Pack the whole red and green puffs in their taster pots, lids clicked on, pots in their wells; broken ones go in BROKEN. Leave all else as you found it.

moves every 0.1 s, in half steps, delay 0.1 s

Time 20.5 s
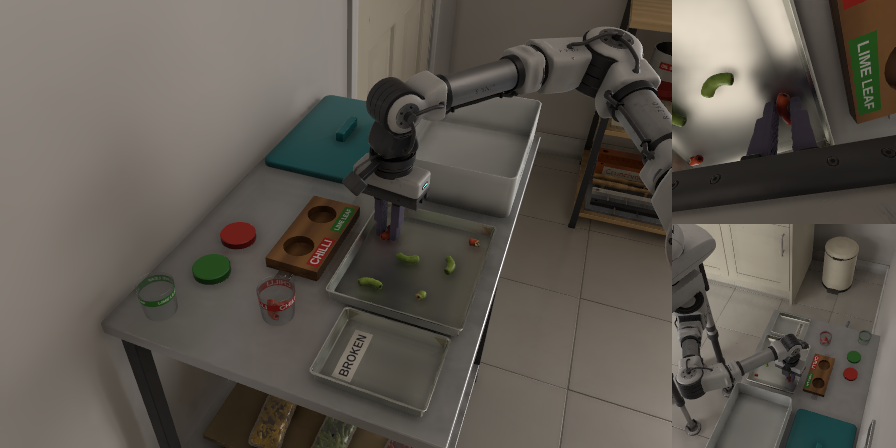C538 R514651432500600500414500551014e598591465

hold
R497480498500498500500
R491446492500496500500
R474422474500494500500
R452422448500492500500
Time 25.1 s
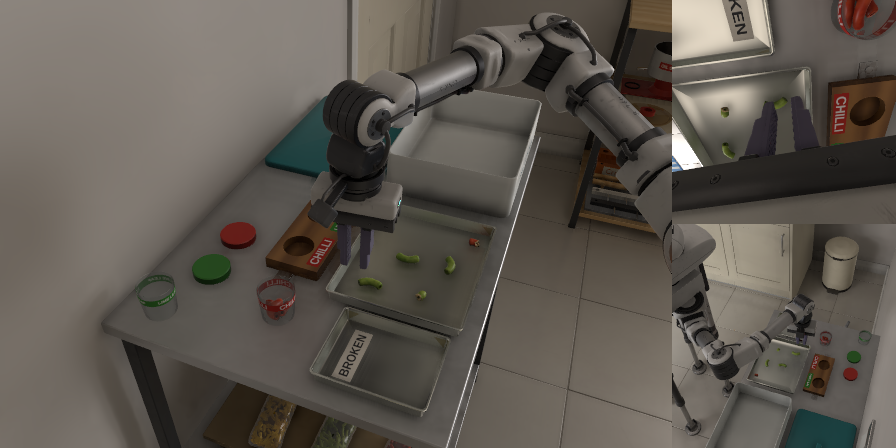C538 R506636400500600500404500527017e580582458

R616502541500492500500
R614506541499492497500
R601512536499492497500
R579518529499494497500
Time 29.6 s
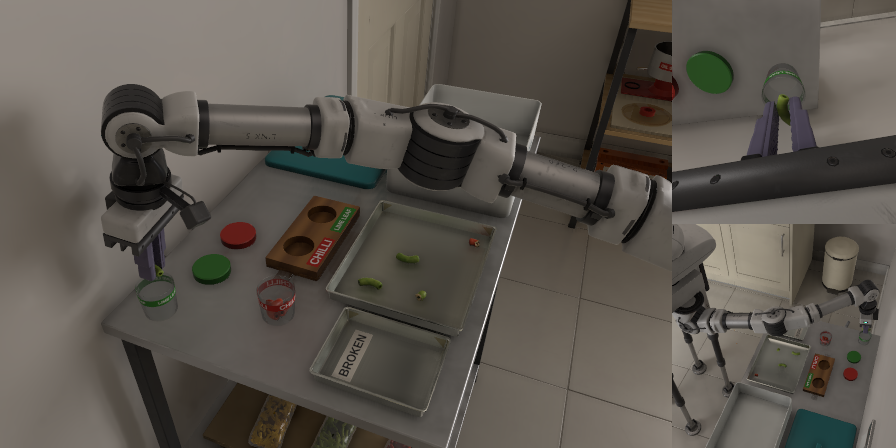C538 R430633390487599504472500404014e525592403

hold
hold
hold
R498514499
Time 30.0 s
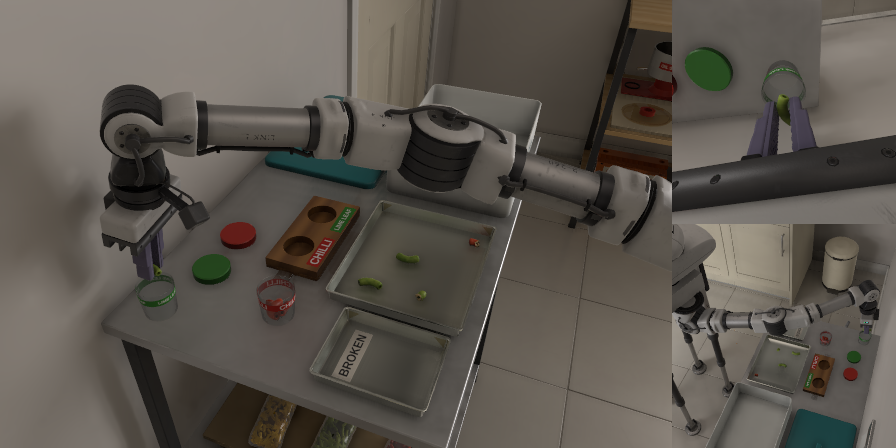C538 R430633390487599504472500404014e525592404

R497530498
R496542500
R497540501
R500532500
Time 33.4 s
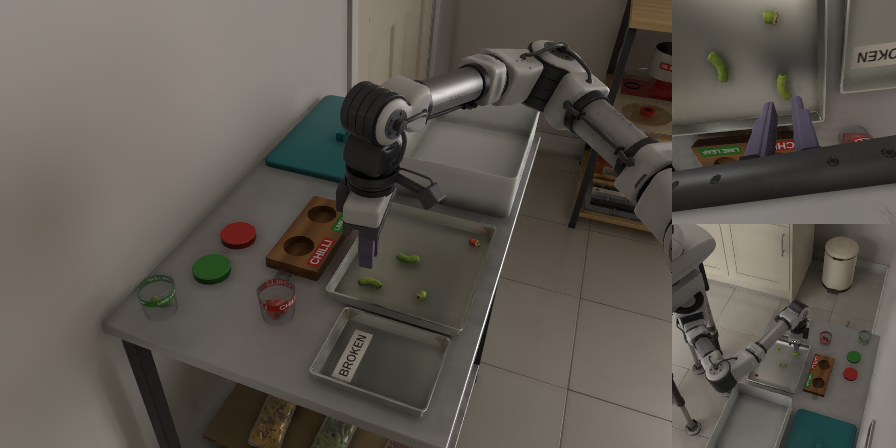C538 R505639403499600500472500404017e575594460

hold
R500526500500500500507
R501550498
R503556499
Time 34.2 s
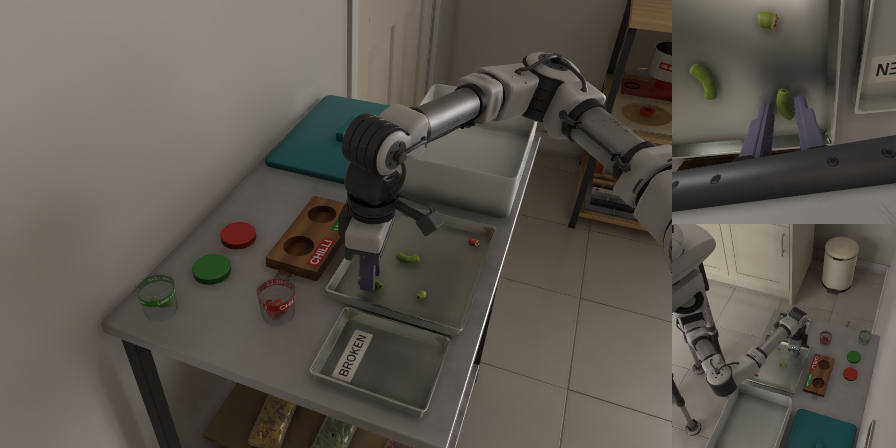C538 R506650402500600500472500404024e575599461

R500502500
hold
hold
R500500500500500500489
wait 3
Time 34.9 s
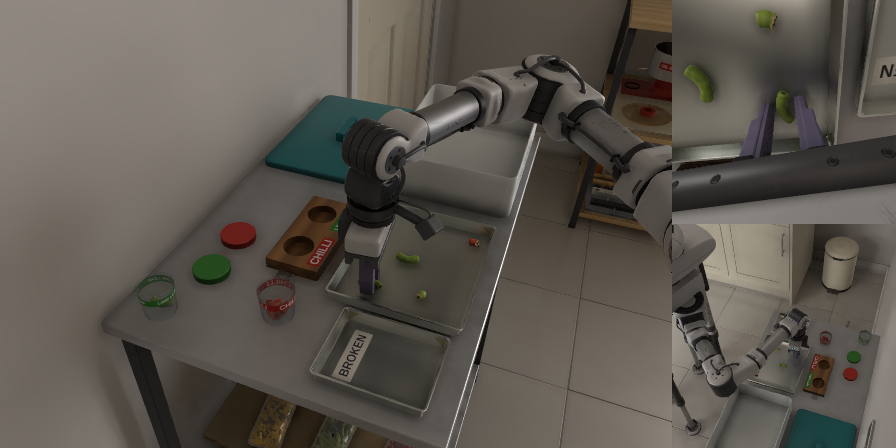C538 R506651402500600500472500404017e575599461

hold
hold
R494480498
R485444498501500503500
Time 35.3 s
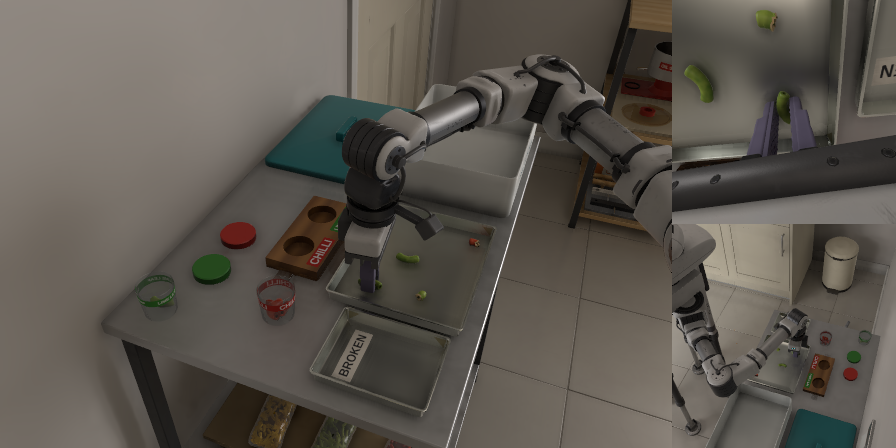C538 R505650402500600500472500404014e575599460

R461420494
R428420490501500506500
R396440481501500506500
R378466479503500507500
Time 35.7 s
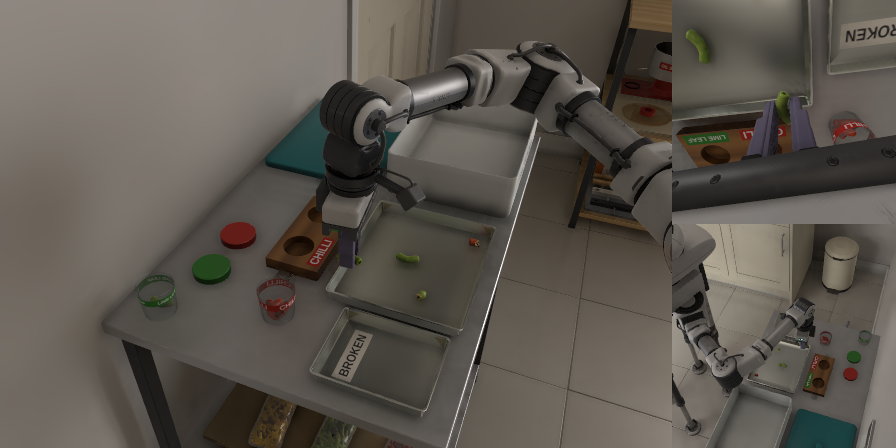C538 R492635400497600501472500404014e565591454

R372488478503500507500
R369498478502500508500
R369502478502500508500
R368502480503500507500
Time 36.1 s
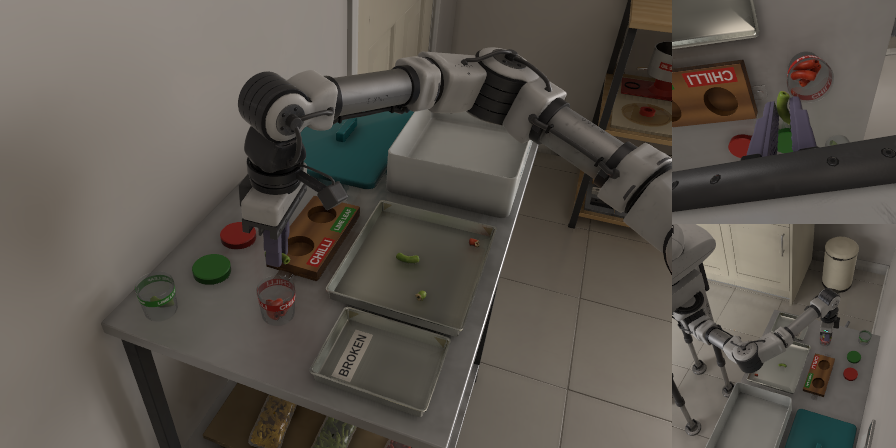C538 R466633396493600502472500404014e547590440

R366502479503500507500
R366502479502500508500
R375502480502500508500
R390502482503500507500
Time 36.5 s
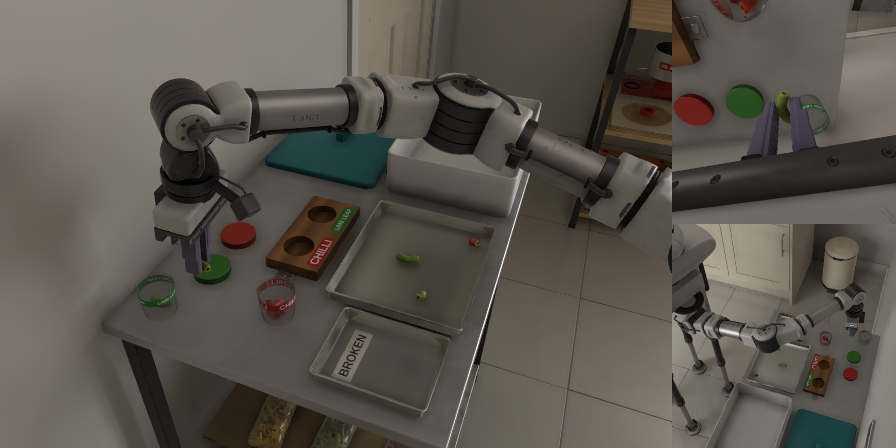C538 R440633391489599502472499404014e531591417

R422502488503500507500
R463502495
R489502502
hold
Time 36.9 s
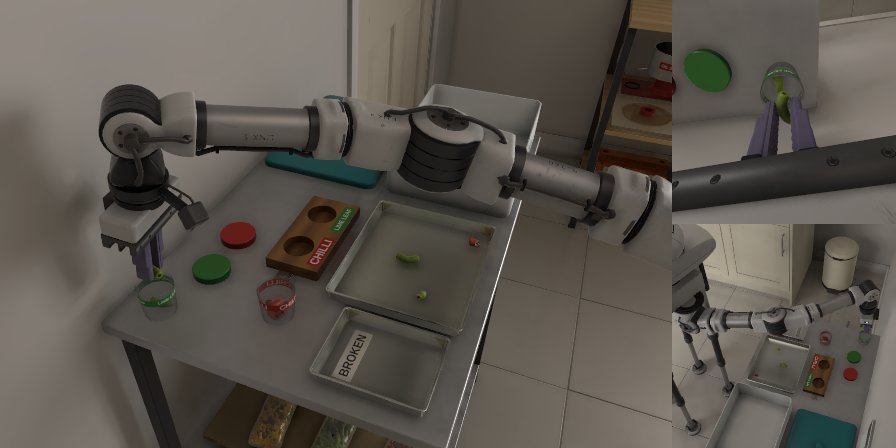C538 R430633390487599503472500404014e525592403

hold
R497516501
R496530502
R498540503
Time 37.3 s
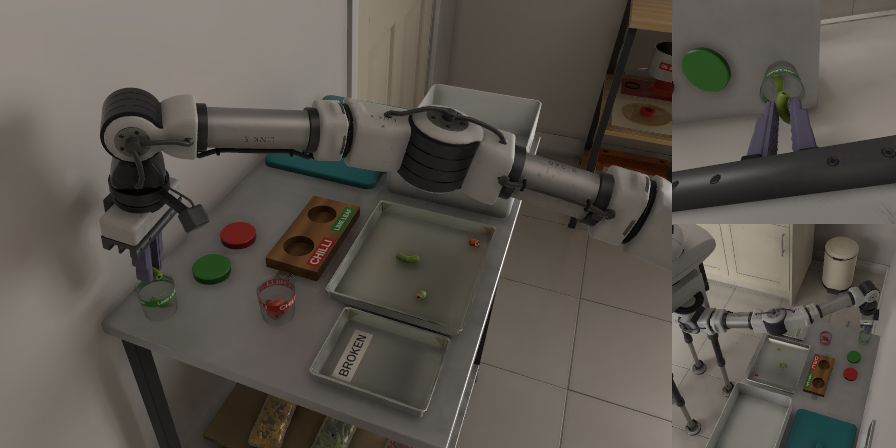C538 R429636390486599504472500404014e525594404

R499540502
R500532500
R500520500
R500508500
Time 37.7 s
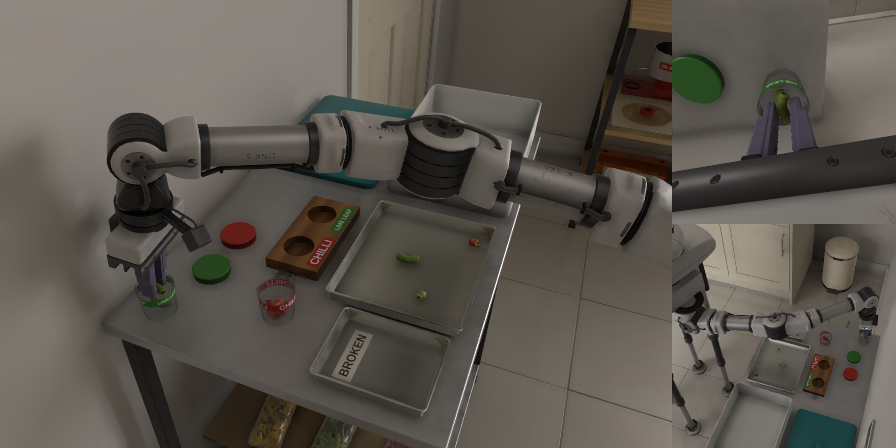C538 R429643390486599504472500404014e525597406

R500504500
hold
hold
R500500500500500500503
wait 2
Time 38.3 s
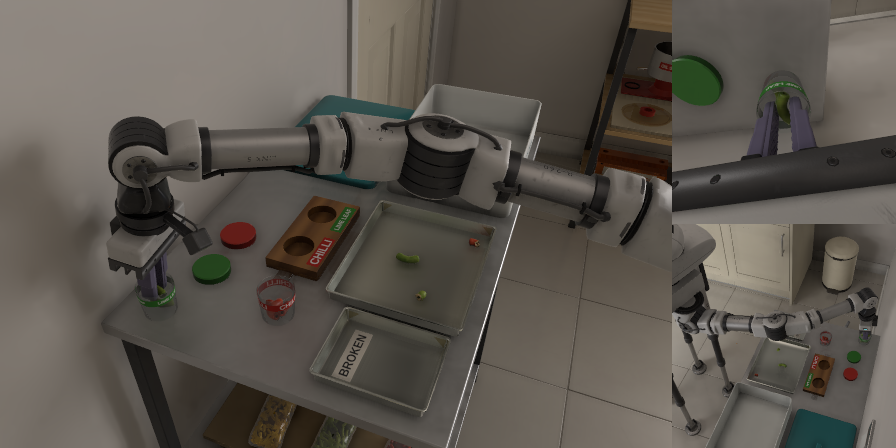C538 R429643390486599504472500404014e525597406

hold
hold
hold
R500472500
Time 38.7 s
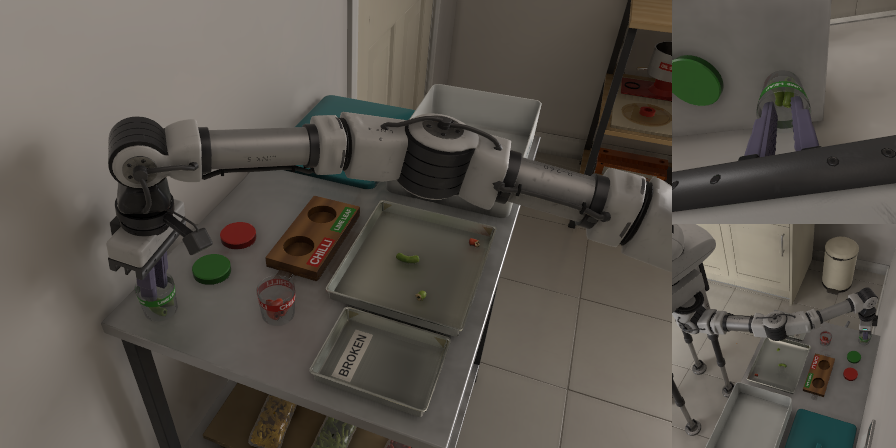C538 R429643390486599504472500404017e525597406

R506450502
R532456509501498498500
R565484520
R592500527498500496500
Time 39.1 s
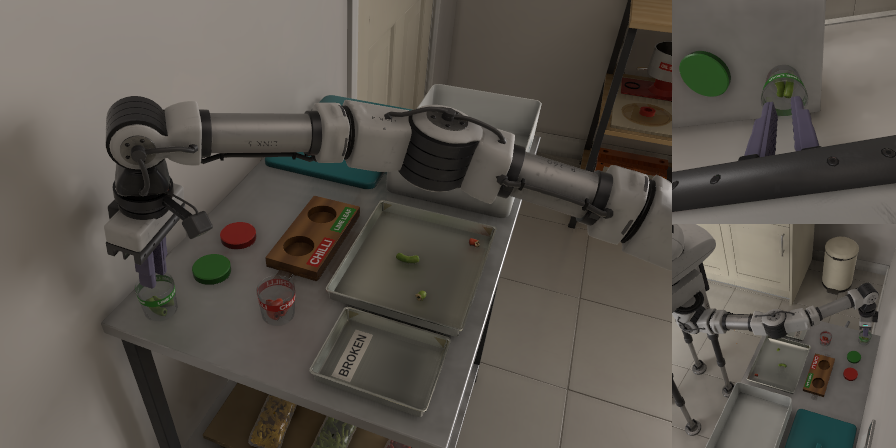C538 R433636391487599504473501404017e529593414

R614500532499500494500
R631500536497498493500
R638502540498498492500
R638502540498498492500
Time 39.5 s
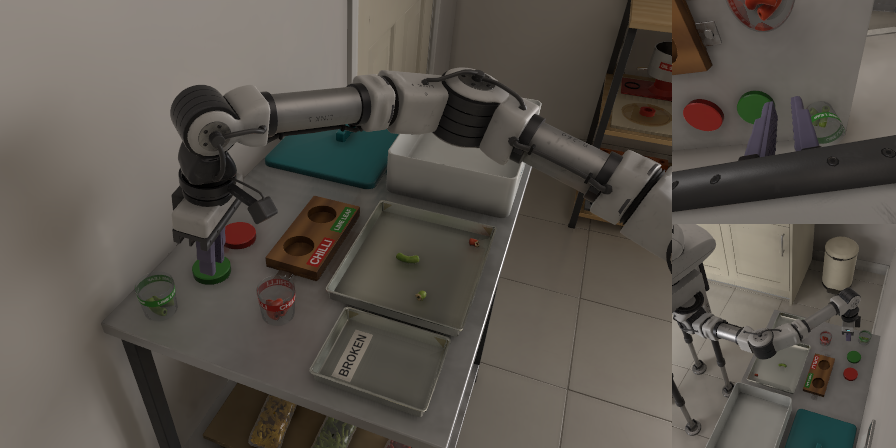C538 R456636398489599503473500404017e546591439

R639500539498498492500e596506587
R640500537496498491500
R641502540496498491500
R639502539498498492500
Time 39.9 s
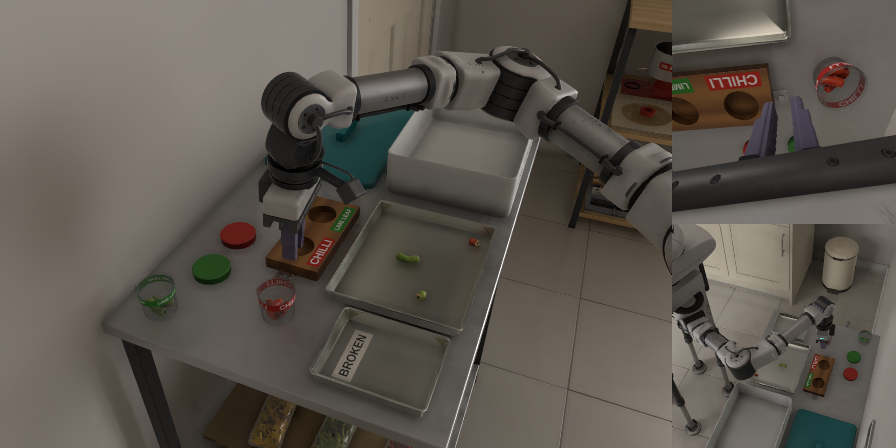C538 R484636406494600502475500403017e566592455

R639502539498496492500
R633506537497498493500
R619514533497498493500
R593520526
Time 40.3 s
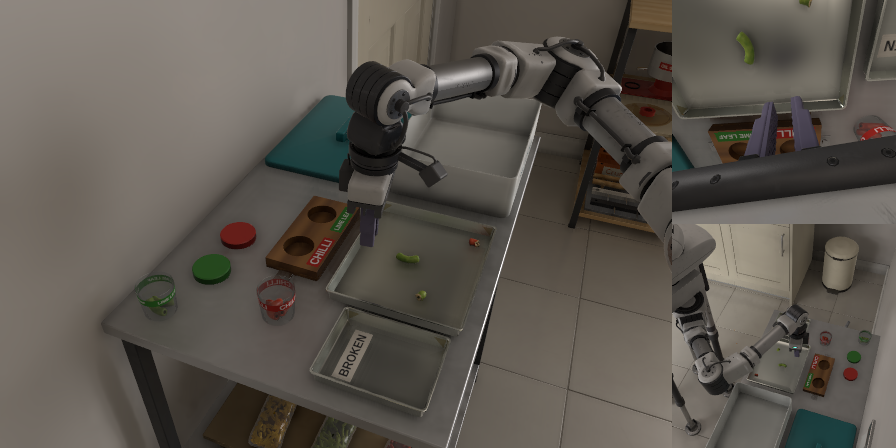C538 R511637413497600501476500403017e589594464

R551514513499500494500
hold
hold
R500500500
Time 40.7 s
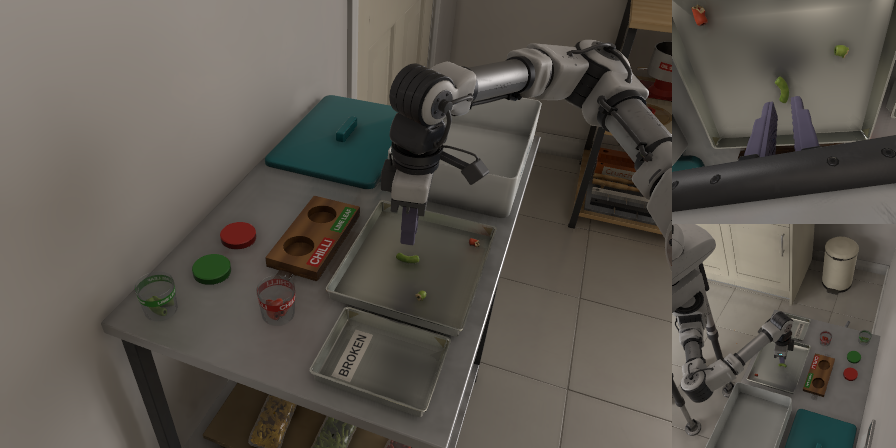C538 R520639416500600500477500403017e595596466

hold
R500500500500500500507
R500518500500502500500
R500542500500508500500
R500554500500508500500
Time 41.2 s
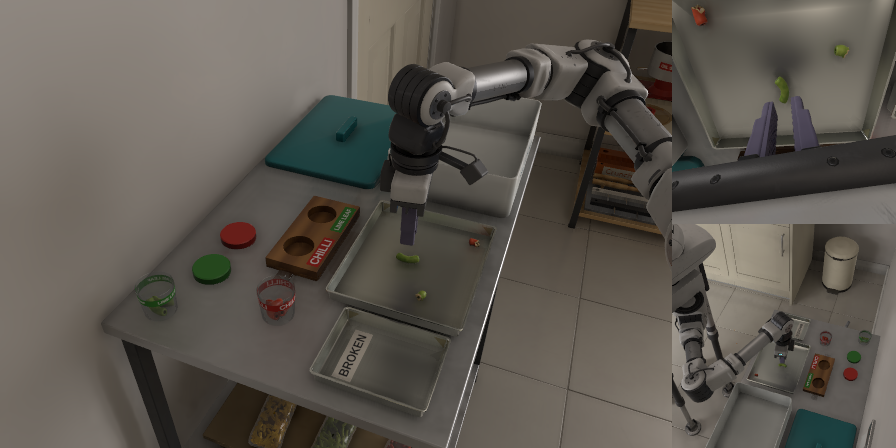C538 R520641416500600500476500403017e595598466

R500548500
R502534501
R500522500
R500512500
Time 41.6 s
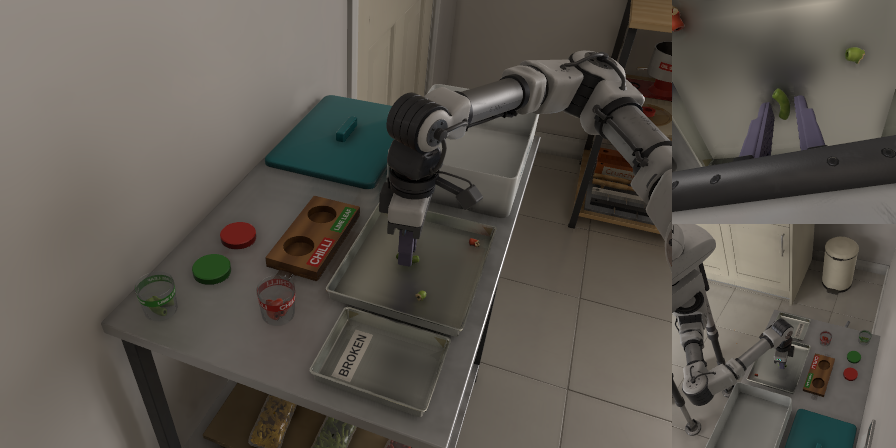C538 R521650416500600500473500404024e595601467

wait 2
R500498500500500500489
hold
R500500500
hold
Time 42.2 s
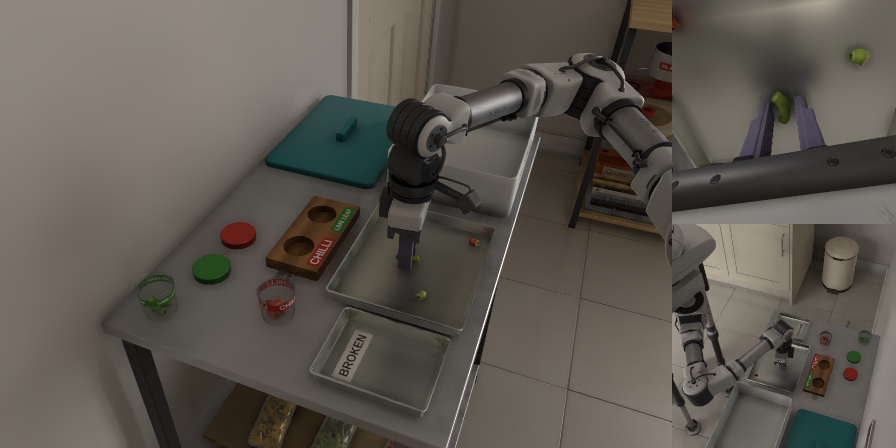C538 R520651416500600500473500404023e595601467

hold
hold
R500498500
R492472497
R482434495501500503500
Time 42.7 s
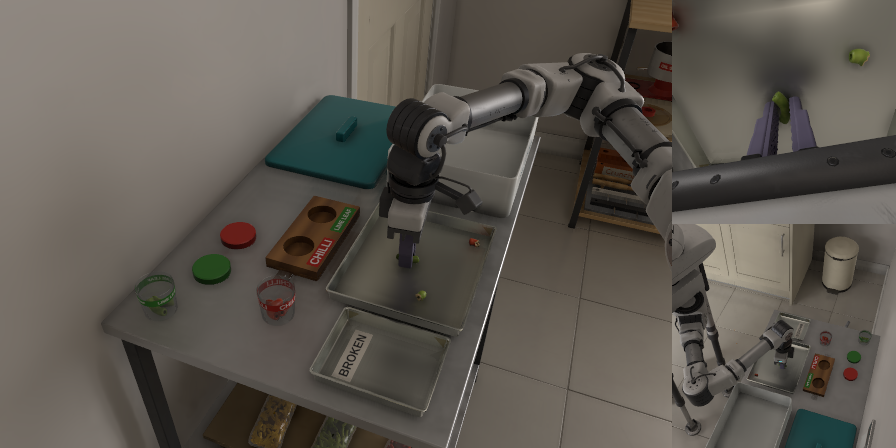C538 R520651416500600500473500404014e595601467

R452416486501500506500
R418422476
R387448469502500504500
R372474463501500506500
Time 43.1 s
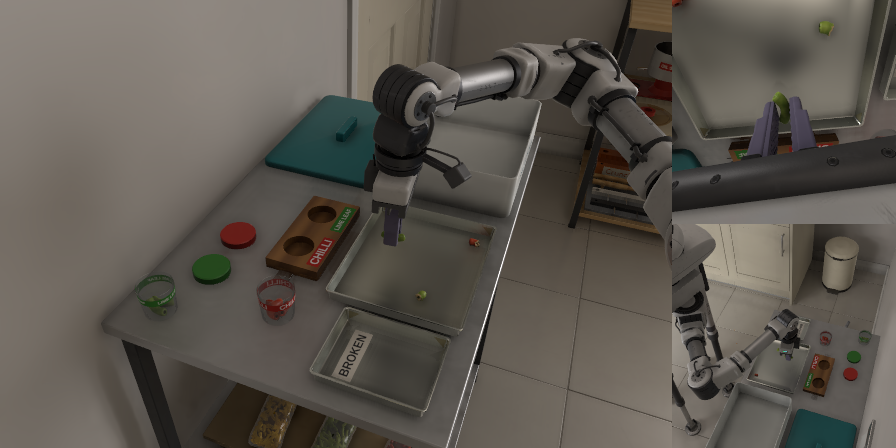C538 R508635412498600501473500404014e581592461

R368492461501500506500
R367500463501500506500
R367502463503500507500
R367502463502502508500
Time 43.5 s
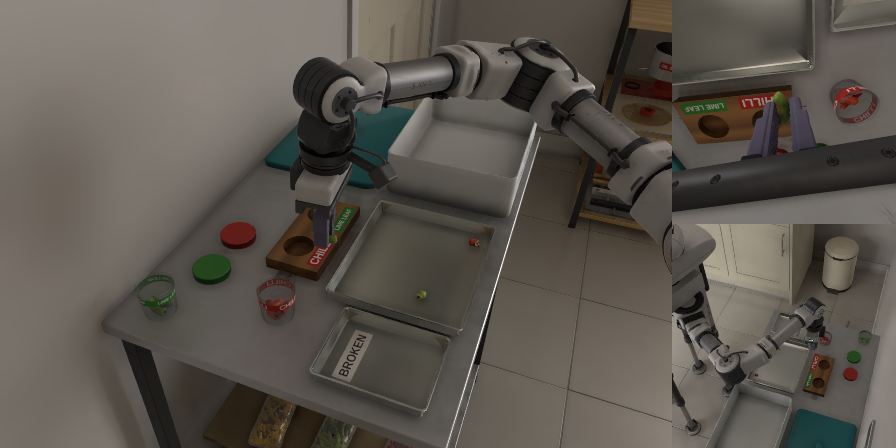C538 R482633405495600501473500404014e558590449

R367502463502500508500
R364502464502500508500
R365502462503500507500
R367502463503500507500
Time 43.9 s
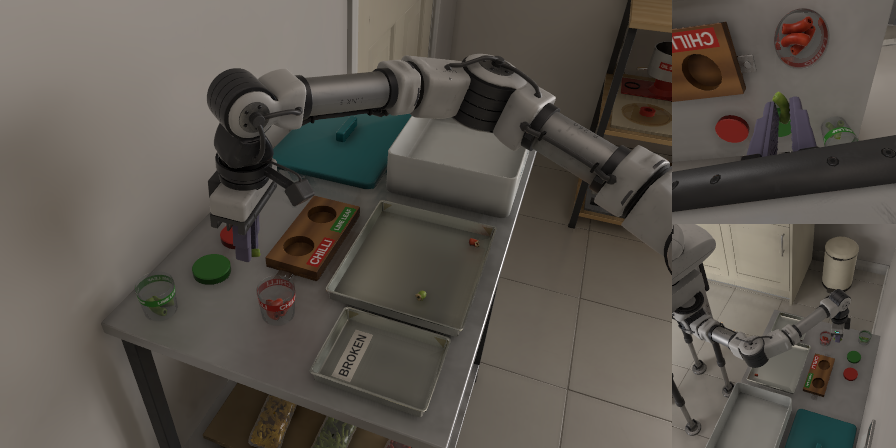C538 R458633398491600502472500404014e544590436

R378502468503500507500
R397502472503500507500
R428502483
R465502492
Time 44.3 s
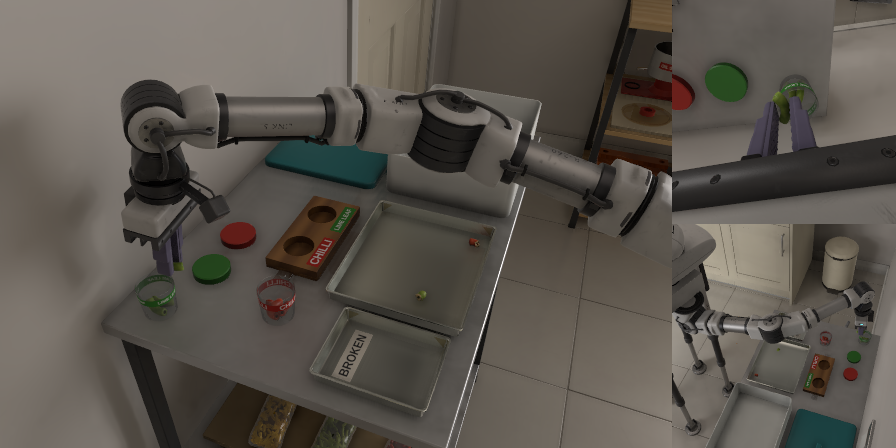C538 R432633390488599503472500404014e525592404

hold
R498502503
hold
hold
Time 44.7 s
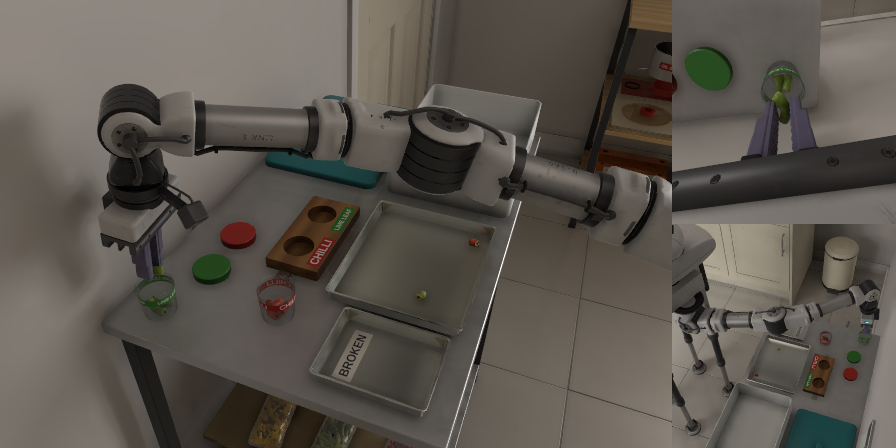C538 R430633390487599504472500404014e525592402

R499516502
R499530502
R497538501
R498534499
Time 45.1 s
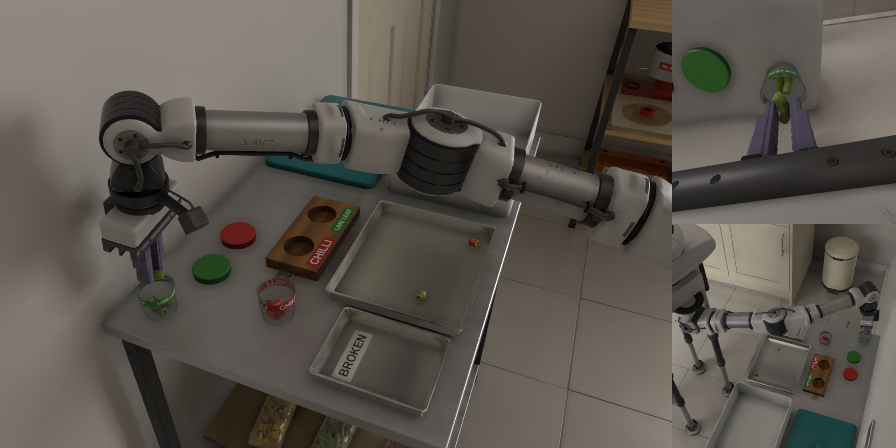C538 R429637390487599504472500404014e525595404

R500528500
R500520500
hold
R500502500
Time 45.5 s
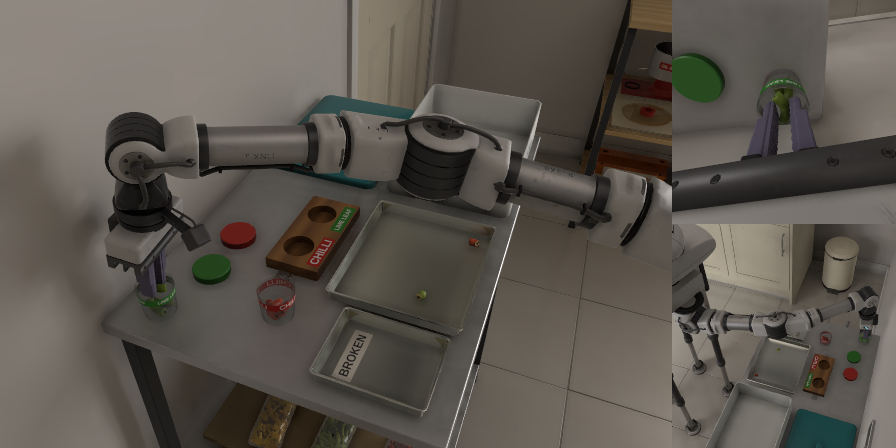C538 R429642390487599504472500404014e525597405

hold
hold
hold
R500500500500500500503
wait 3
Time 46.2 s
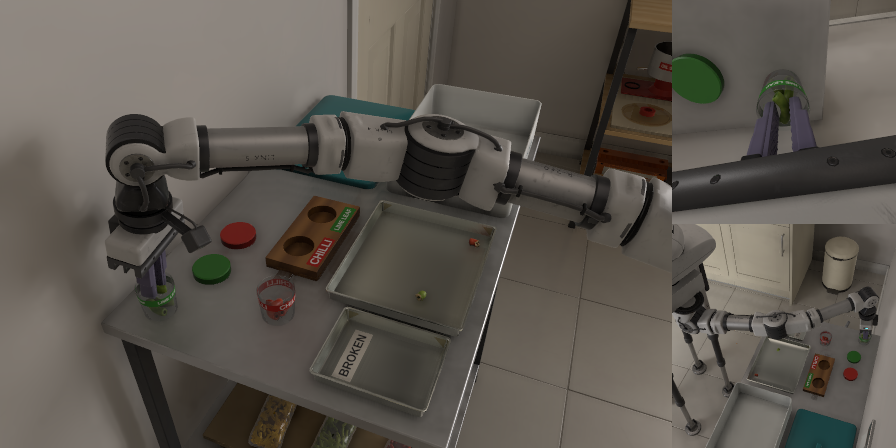C538 R429642390487599504472500404017e525597405

hold
hold
R500472500
R500448500
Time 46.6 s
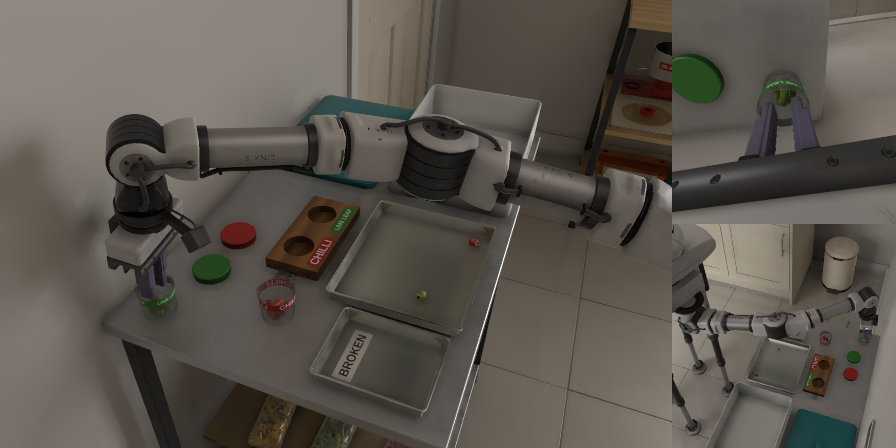C538 R429641390487599504472500404017e525596405

R500454500
R501484498
hold
hold
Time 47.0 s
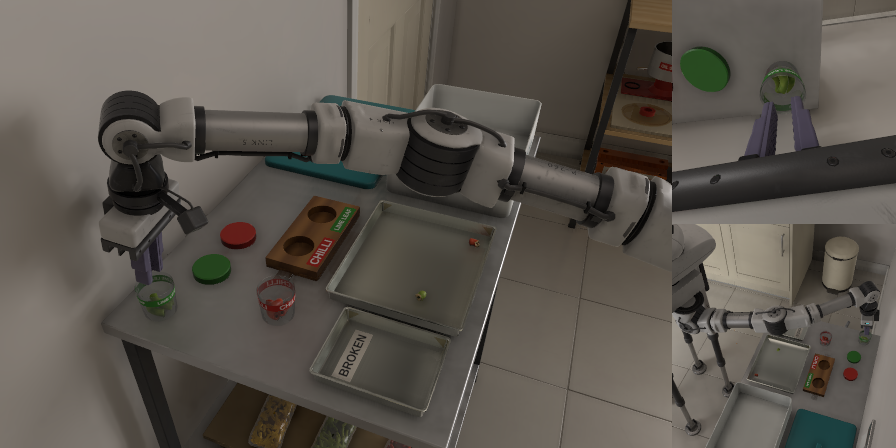C538 R429635390487599504472500404017e525593403

R521498527500504500540
R540500556500508500540
R559500582499510502540
R565506584500510500540
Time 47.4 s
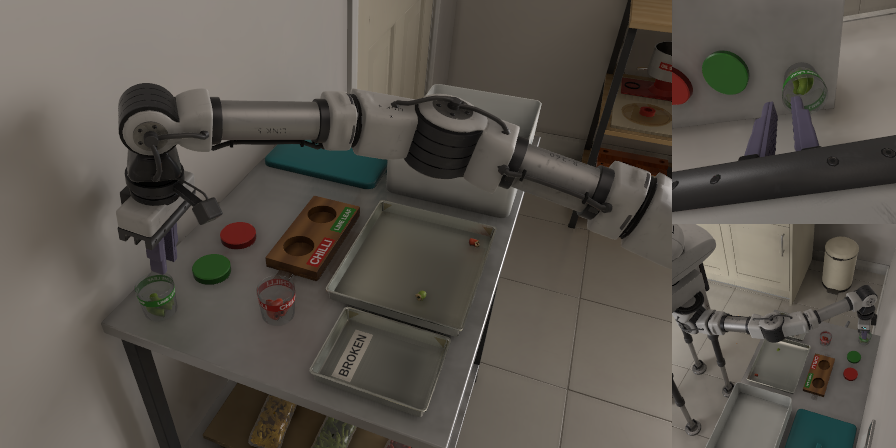C538 R436635399487599505468500405022e531592418

R555524570500510500540
R537540547498510499531
R517534522
hold
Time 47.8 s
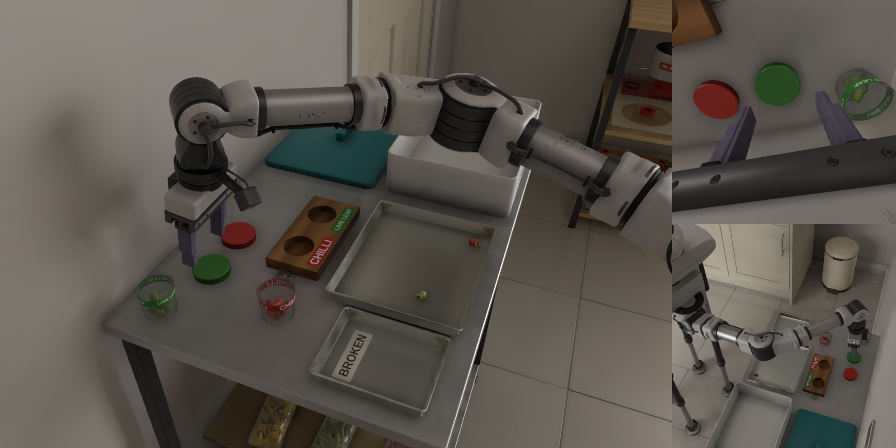C538 R444641410487599505462500407068e539595431

R500500500
hold
R500504500
R500520500
R501540503
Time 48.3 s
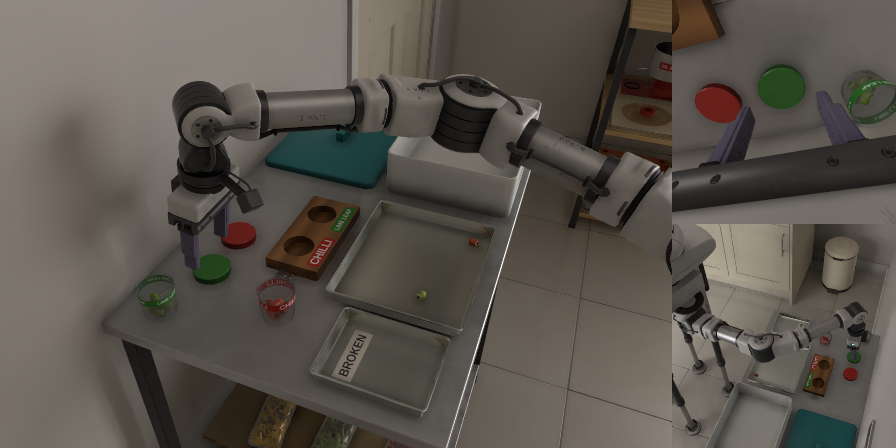C538 R444642410487599505462500407068e539595431

R501548503
R499542502
R500530500
R500518500
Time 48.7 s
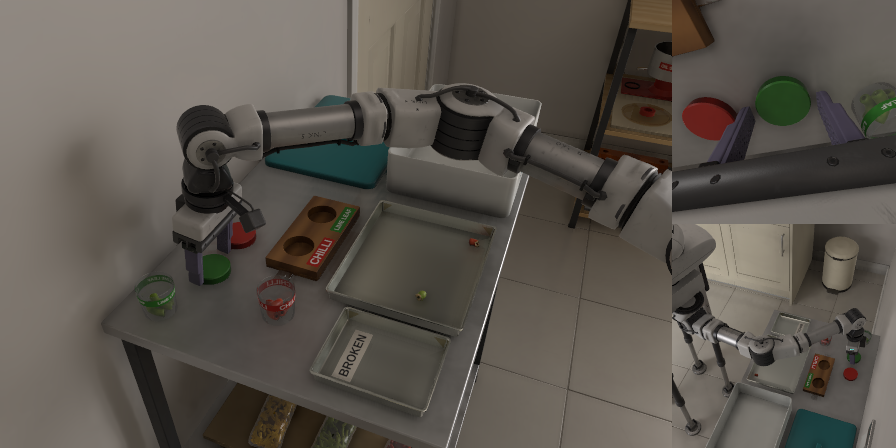C538 R444651410487599505462500407068e539599433

R500508500
hold
hold
R500500500500500500460
R500500500500500500460
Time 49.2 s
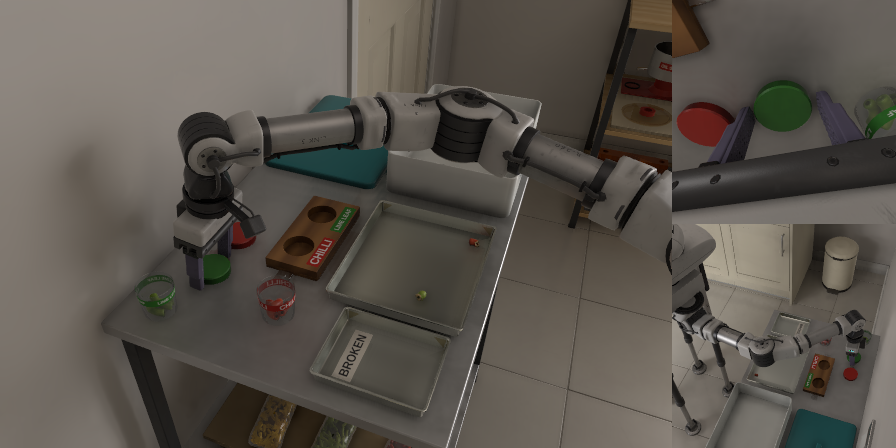C538 R444652410487599505462500407068e539600433

R500500500500500500460
R500500500500500500460
R500494500502500501490
R500468500502500504490
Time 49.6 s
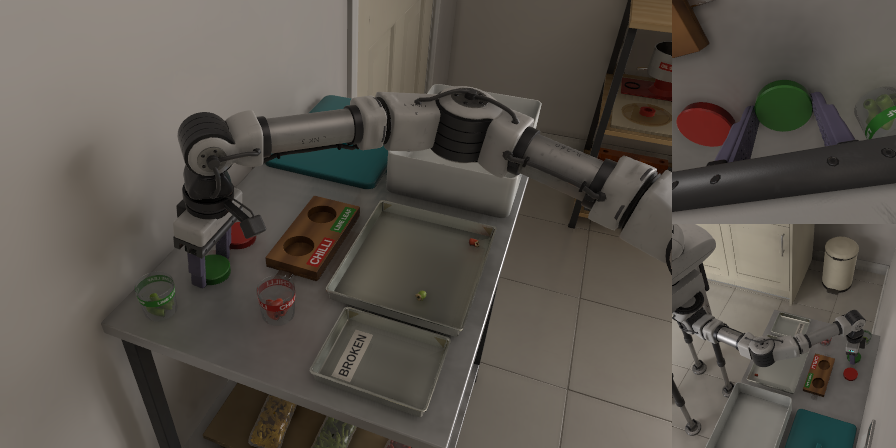C538 R444652410487599505462500407057e539600433

R498434496503500507490
R491408485504500509500
R478406467505500510500
R459436441504500512500
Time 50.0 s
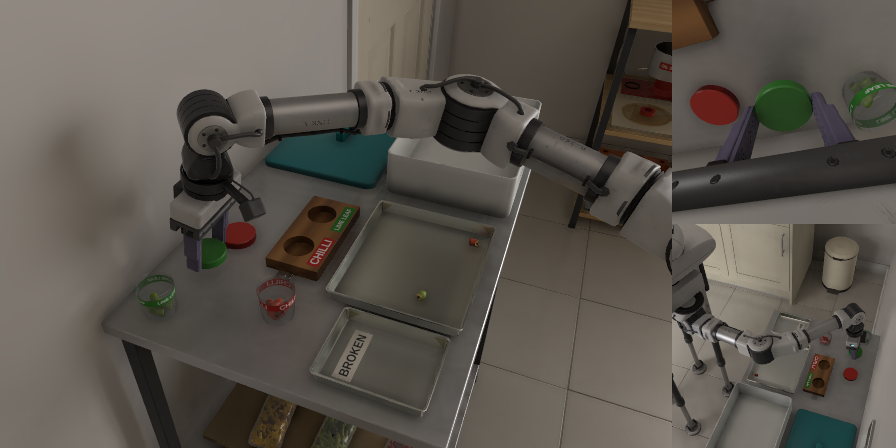C538 R443638408482598507462500407057e539592430

R444472420504500512500
R442496416505500510500
R449502427505500510500
R470512457
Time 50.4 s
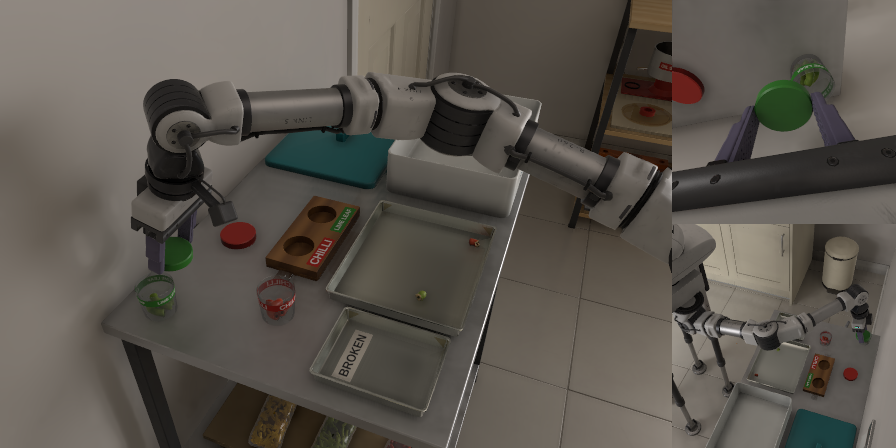C538 R433632393475596511462500407057e531590416

R488522485
R499522502
R502514501
hold
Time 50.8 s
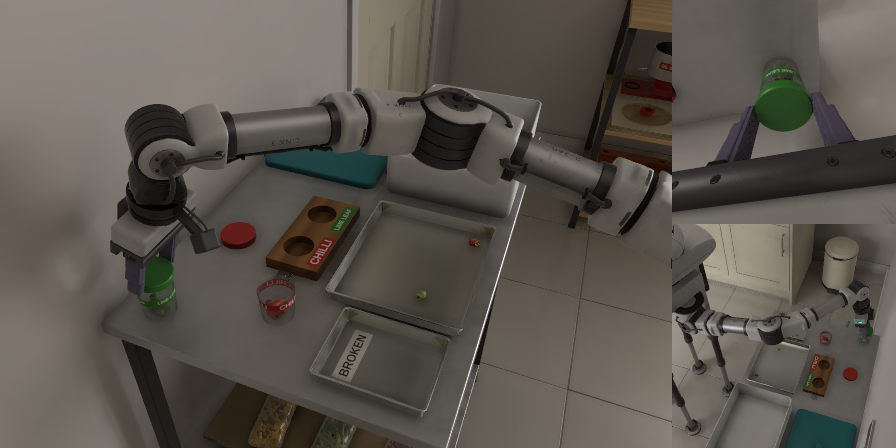C538 R430636390473596511462500407057e530592416

R500502500
hold
hold
R500510500
R500516500
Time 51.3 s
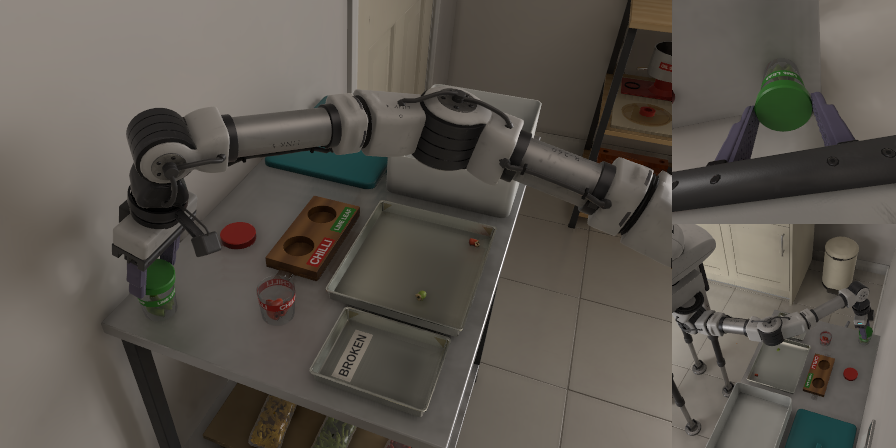C538 R430637390473596511462500407057e530592416

R496514502
R492506505
R492502502499500497500
R494504501497500493500
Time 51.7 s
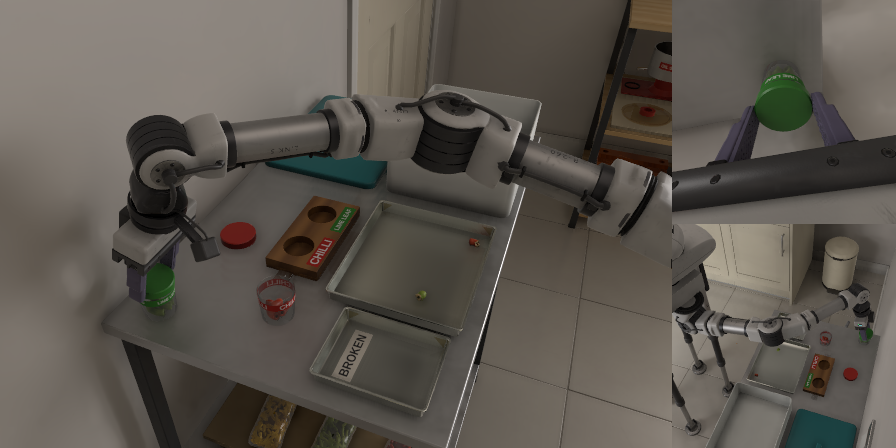C538 R429639390474596511462500407057e529593415

R497506501492500483500
R500506500490500475500
R501504498493500481500
R501502498498500492500
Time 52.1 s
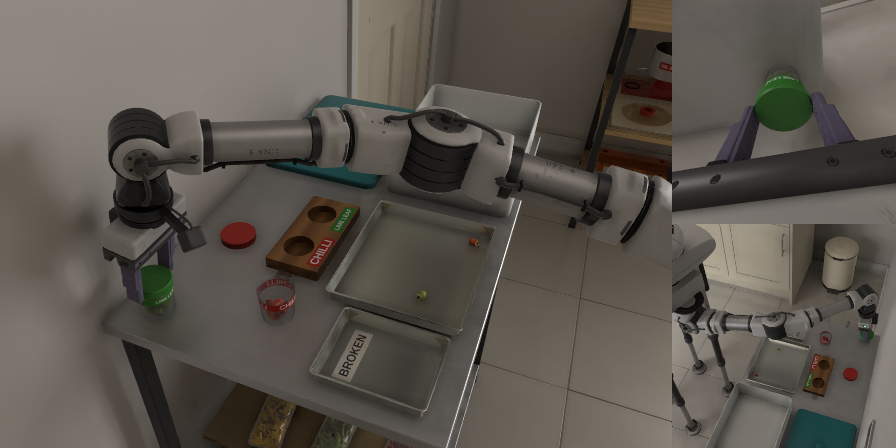C538 R429640390486599506462500407057e525595404

hold
hold
R500508500
R500514500
